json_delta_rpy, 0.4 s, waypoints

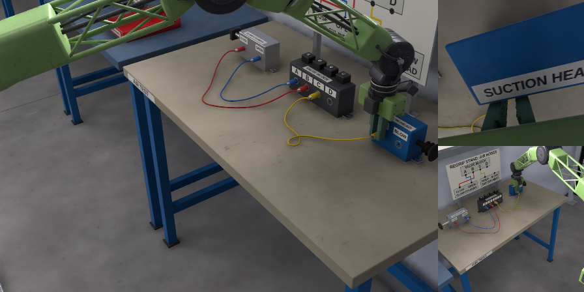R 1093 -280 31, 0 0 -100, 2 -100 0, 14. Base. Camera 194 -1096 853, 39 72 -58, 86 -51 -5

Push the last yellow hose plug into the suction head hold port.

{"arm": {"rotation": {"roll": 0.0, "pitch": 0.0, "yaw": -0.1}, "grip": 0.25}}
